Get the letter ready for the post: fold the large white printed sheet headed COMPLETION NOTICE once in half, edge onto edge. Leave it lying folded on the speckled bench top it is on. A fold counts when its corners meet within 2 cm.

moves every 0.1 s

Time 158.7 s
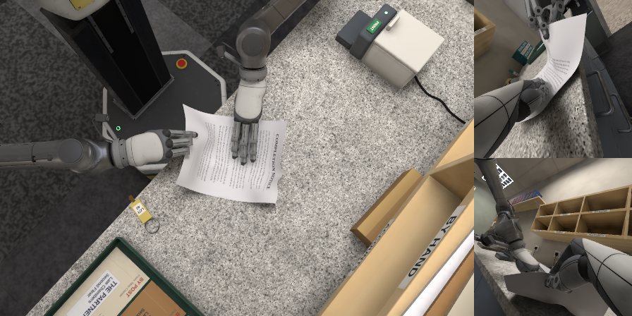C577 R466714316574561530566426488000t517542635i518554635m507547575r489544566e329677298 L501740333518597486522509597035t531392596i529345605m505334610r481344606e556653417

Rt502515495m500500497r500500497 Lt499504504
Rt502515495m500500497r500501497
Rt502515495m500500497r500501497 Lt499505505
Rt502515495m500500497r500501497 Lt499504505
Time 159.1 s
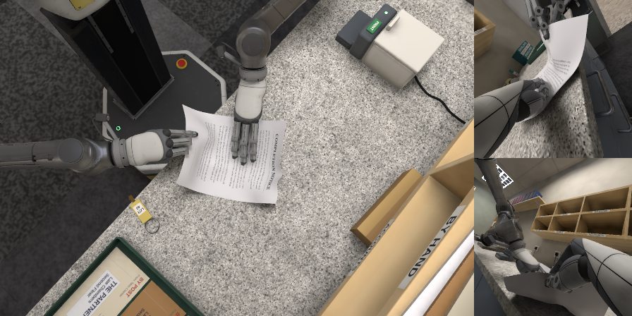C577 R466714317574561530566426488000t517542635i518554635m507547571r489545562e330677298 L501740333518597486522509597037t531393597i529345605m505334610r481344606e556653417

Rt502515495m500500497r500501498 Lt499503504
Rt502515495m500501498 L500501502
Rt502515495r500502499 Lt499502503
R504496502501500502500t502515495m500501499 Lt500501503
R509491502502499509500t502515495 Lt500501502
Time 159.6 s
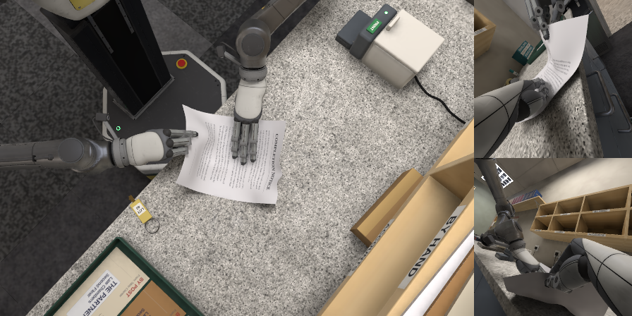C577 R466713317573561530567426488000t517542635i518554635m507548568r489547560e331676295 L501740333518597486522509597036t531393597i529345605m505334610r481344606e556653417

R511488499503499515500t502515495e549441402 Lt500501501
R510489495503500519500t502515495e558436412 Lt500501501m500501500
R510490496503500519500t502515495e559444434 Lt500500501i500500501
R509490498502500517500t501515495e557449449 Lt500500501
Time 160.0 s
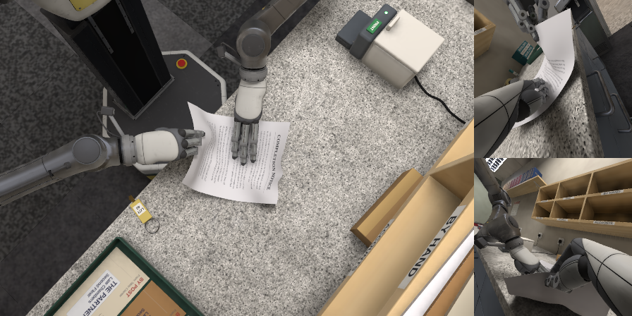C577 R470710316559574533580442485000t517543635i518555636m507549568r489547560e352653261 L501740333518597486522509597036t531392596i529345604m505334610r481344606e556653417

R509490500502499515500t501515495e561449458 Lt500502502
R510491501503499514500t501514495e569444462 Lt499503503
R511492500503499513500t501514495e576439469 Lt499502502
R511493499502499513500t501514495e581433477 Li501501500m500501502
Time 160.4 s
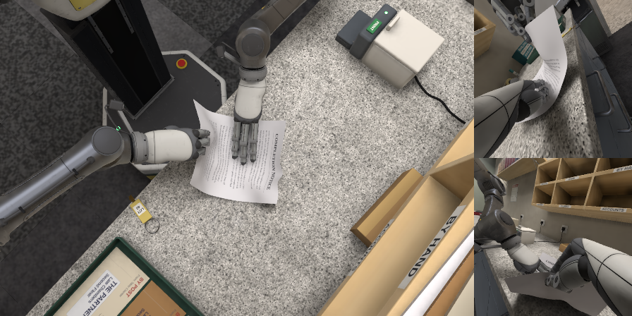C577 R474707316541583537591462483000t517544635i518556636m507549568r489547560e379631246 L501740333518597487522509597036t531392596i529344604m505335609r481344606e556653417

R511493500502499514500t501514495e588430489
R511493501502499514500t501513496e596425502 Lt499503504
R512492500502499515500t501513496e602420518 Li501501500
R515492499502499517500t501513496e603419536 Li501501499
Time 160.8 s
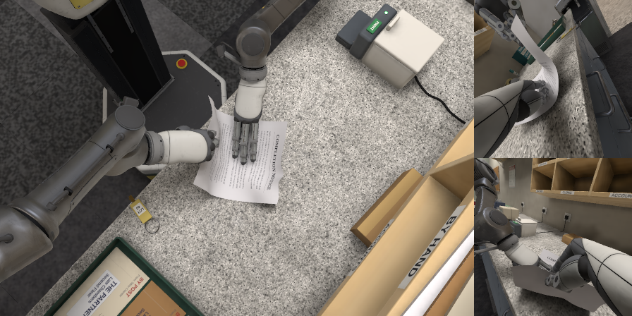C577 R478704315525588540597481482000t517545635i518557636m507549568r489547560e415601246 L501739333518597486522510597036t531393598i529346606m505335611r481344606e555653418

R516494498502499518500t501513495e594426550 Lt500501502i501501499
R518493498502499517500t501513495e577438554 Lt500501502i501501498
R519494498501499516500t501513495e557454550 Lt500501501i501500497m499500500
R520495499502499515500t501513496e543466544 Li501498494
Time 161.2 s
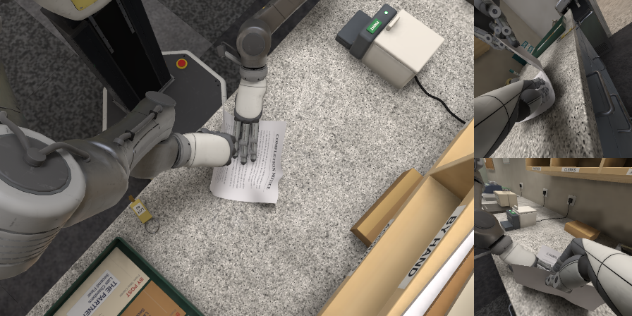C577 R484702313503590543598505482000t518545635i518557636m507549568r489547560e445576265 L501740333518597486522510597035t531392597i529346604m505335610r481344606e556653417

R518496499502500513500t501513496e532476536 Lt499503503i500498496
R511498499501500508500t501513496 Lt499502502i499500502
Rt501513495 Lt500501502m500500501
Rt501512495 Li499502504
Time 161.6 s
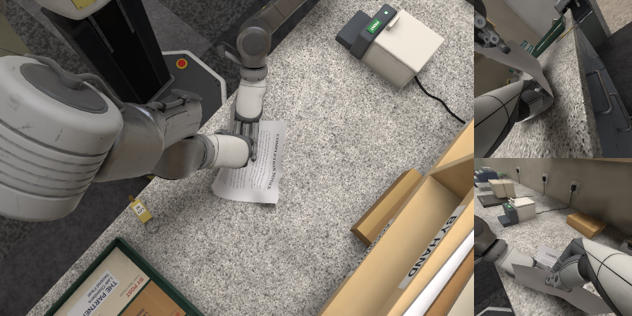C577 R489701312492589545597517482000t518545635i518557636m507549568r489547560e453570274 L501740334518597487522509597037t531392596i529345603m504334609r481344606e555653417

Rt501512495 Lt500501502i500501501m500501501
Rt501513496 Lt499503503i500500501
Rt501513496 Lt499504504i500500501
Rt501513496 Lt499503503
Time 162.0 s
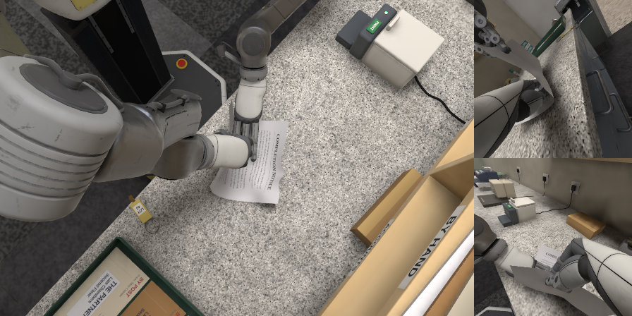C577 R489701312492589545597517483000t518545635i518557636m507549568r489547560e453570274 L501740333518597487522509597037t531392596i529344604m504334609r481344606e555653417

Rt501513496 Lm500501501
R498499500t501513496 Li500501501
Rt501512495 Lt499503504m500502501
Rt501512495 Lt500501503i500502501
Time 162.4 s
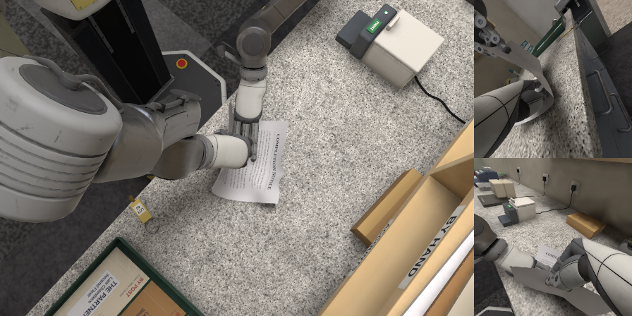C577 R489701312492589545597517482000t518545635i518557636m507549568r489547560e453570274 L501740333518597486522509597037t531393597i529344604m504334610r481344606e555653417

Rt501512495 Lt499502503m501501501
Rt501513496 Lt500499500
Rt501513496 Lt500501501
Rt501513496 Lt500501501i500501502
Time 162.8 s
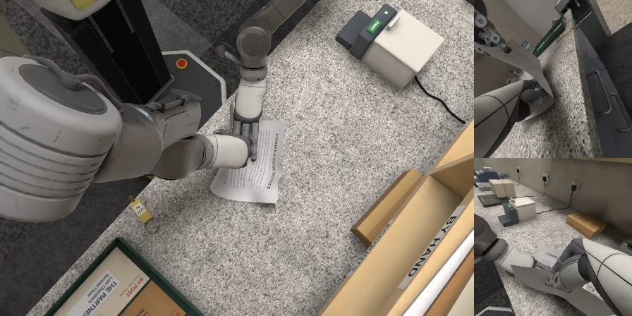C577 R489701312492589545597517483000t518545635i518557636m507549568r489547560e453570274 L501740333518597486522509597035t531392596i529345604m505335610r481344606e555653418

R500500500500500501500t501513496
R506500499501500506500t501513496 Lm500500501
R513501498502500512500t501512495e516494520 Lt499502503
R518501498503500515500t501512495e519495522
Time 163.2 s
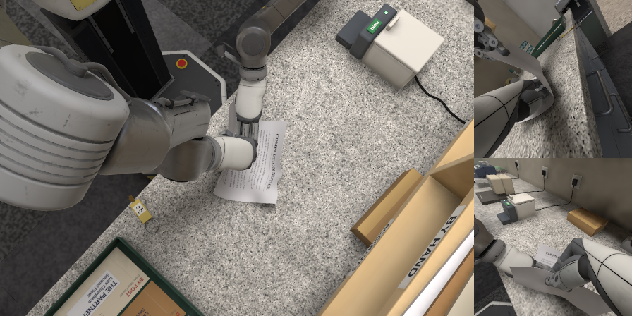C577 R491702312485587546595526483000t518545635i518557636m507549568r489547560e456569278 L501740333518597486522509597036t531392596i529345605m505334610r481344606e555653418

R519502498502500516500t501512495
R518504497502500516500t501512496 Lt500501501
R517506496503500515500t501512496 Lt500502502
R516507496503500515500t501512496e504522492
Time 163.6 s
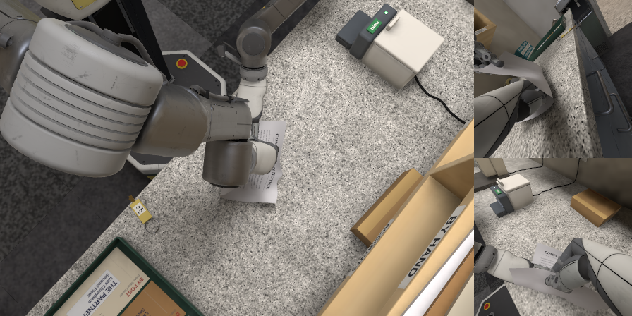C577 R499703311465580550587548485000t518545634i518557636m507549568r489547560e462571282 L501740333518597486522509597036t531392596i529345604m505334610r481344606e555653417

R515508497503500516500t501512496e502527488 Lt499503503m500501501
R514508497502500515500t501512496e501531486 Lt499502503
R514508497502500513500t501512496e501533486 Lt500501502
R512509496502500512500t501512496e501536487 Lm500501500
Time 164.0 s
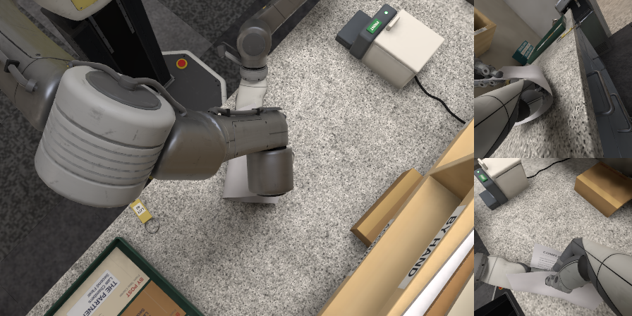C577 R504707310448568552574566487000t518545634i518557636m507549568r489547560e463583278 L501740333518598487522509597036t532392595i529345604m505334610r481344606e556653417

R512510496502500512500t501512496e501539489
R511511497502500511500t501513496e503542492 Lm500501500
R510510497502500511500t501513496e505542496 Lt499503504
R506506498502500507500t502513496 Lt499504505m500499500
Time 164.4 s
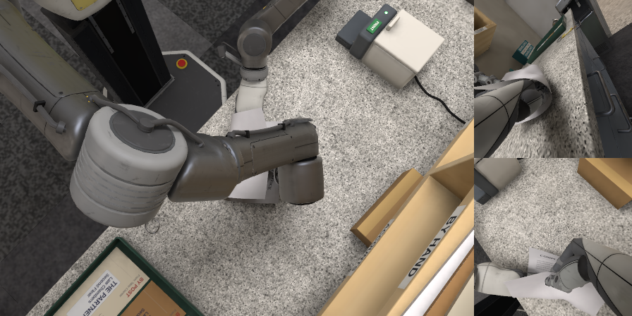C577 R509711309437556554561578489000t517545635i518557636m507549568r489547560e464598274 L501740333517598487522509597033t532390593i529345604m505335610r481344606e556653417

Rt502513495 Lt499505506m500499500
R500499500500500500500t502513495 Lt499504506
Rt502513495 Lt498505507i500502503
Rt502513496
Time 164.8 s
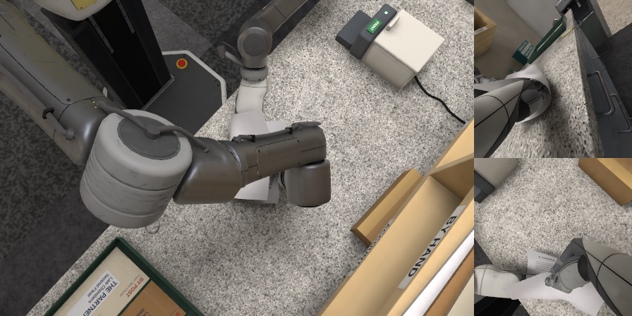C577 R509712309436554554559580489000t517544635i518557636m507549568r489547560e465601275 L501740333517598487522509597034t532390592i529344604m505334610r481344606e556653417

Rt502513496
Rt502513496 Li501502502
Rt502513495 L498501502
Rt502513495 L498498504501498498500t499504506
